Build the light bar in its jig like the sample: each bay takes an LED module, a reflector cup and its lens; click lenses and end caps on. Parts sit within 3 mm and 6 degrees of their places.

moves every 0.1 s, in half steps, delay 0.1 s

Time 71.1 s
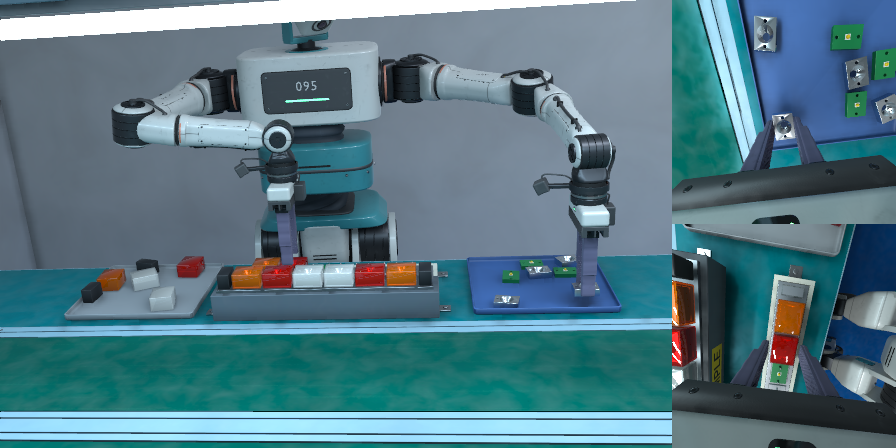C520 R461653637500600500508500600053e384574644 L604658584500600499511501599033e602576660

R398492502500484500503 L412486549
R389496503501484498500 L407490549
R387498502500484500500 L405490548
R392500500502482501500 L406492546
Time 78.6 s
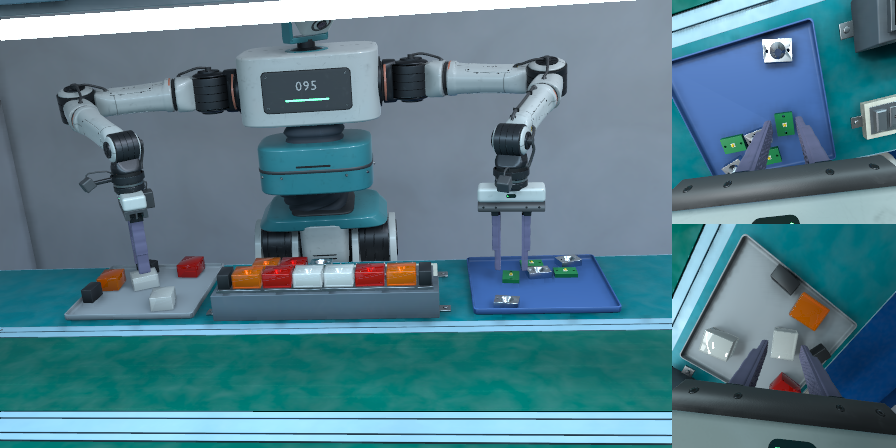C520 R384654638500600500464500593056e343574700 L579659614500600500402500522041e612574679

L500524500
L500526500
L500518500
L500508500
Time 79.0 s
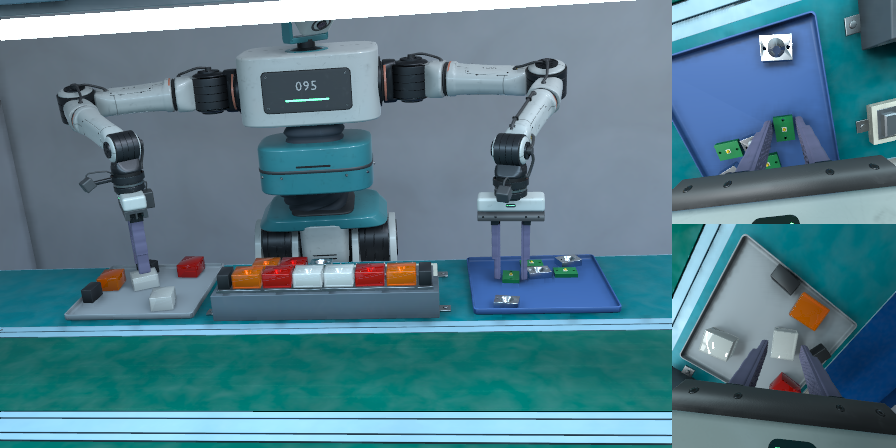C520 R384654638500600500464500593056e343574700 L579664614501600500402500522041e612575678

hold
hold
L500500500500500500460
hold
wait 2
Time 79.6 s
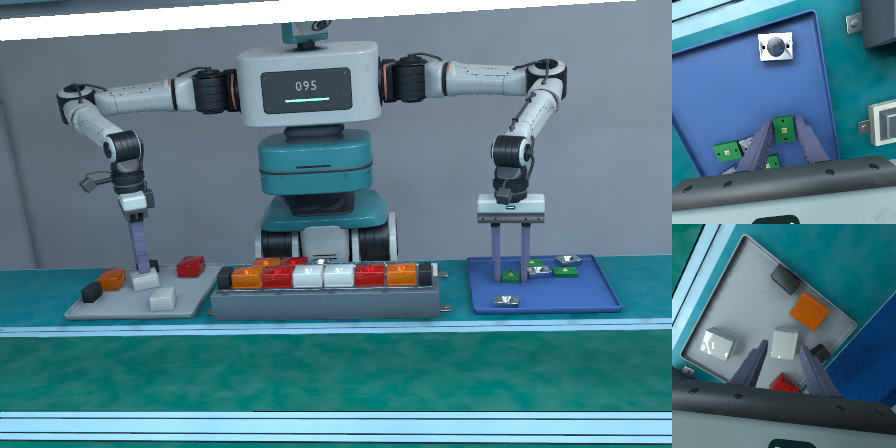C520 R384654638500600500464500593056e343574700 L579664614501600500402500522041e612575678

hold
hold
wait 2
L500480500
L496462500500504500500
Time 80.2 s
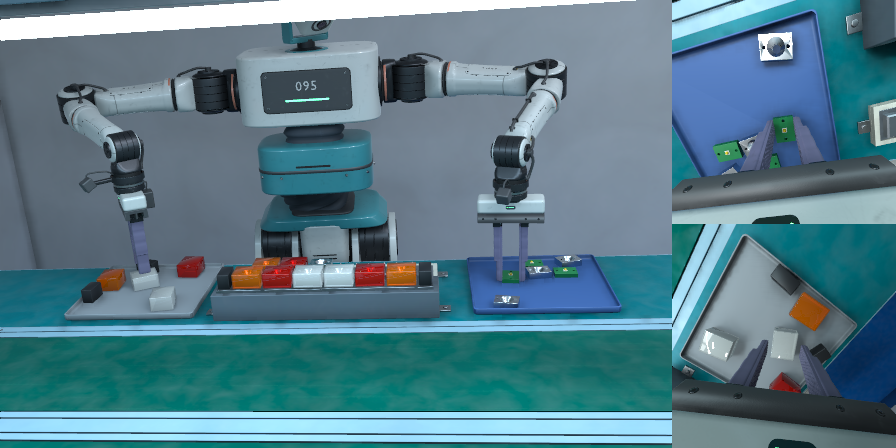C520 R384654638500600500464500593056e343574700 L579663614501600500402500522033e612575678

L472460506500518500500
L445468513500532500500
L422478518500540500500
Re500502500 L408484521502542501500e484490464
